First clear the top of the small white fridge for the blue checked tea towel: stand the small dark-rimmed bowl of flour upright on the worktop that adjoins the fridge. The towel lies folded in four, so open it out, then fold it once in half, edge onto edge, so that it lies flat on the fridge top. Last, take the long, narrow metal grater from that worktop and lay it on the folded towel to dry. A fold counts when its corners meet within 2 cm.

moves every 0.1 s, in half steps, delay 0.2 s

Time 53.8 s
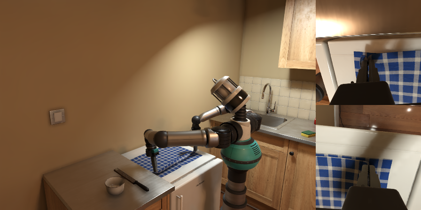C514 R569685647500600500568500427002e632602653 L495686573515598484434522571002e504609519

R502512499 L495514507515500514500
R500508500 L498514504515500514500e502496469
R500506500 L500512500513500512500e502496475
L499508498509500508500
hold
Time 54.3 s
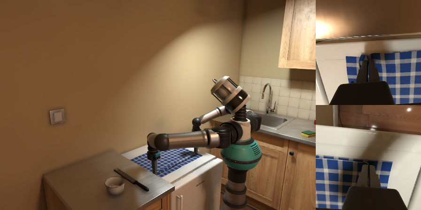C514 R570688646500600500568500427002e632604653 L494691575503600497432505573002e504610513

hold
hold
R498500501500500500513 L500508497500500500510
L505508493498500501508
R498500501500500500525 L509508489497500500515
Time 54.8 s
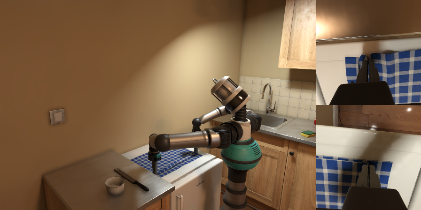C514 R570688646500600500568500427002e632604653 L494691575500600501432499573002e505609510

L512506487
R500500500500500500523 L512506487499500498520
L509506486
R500500500500500500522 L508504488499500498512
L509504489
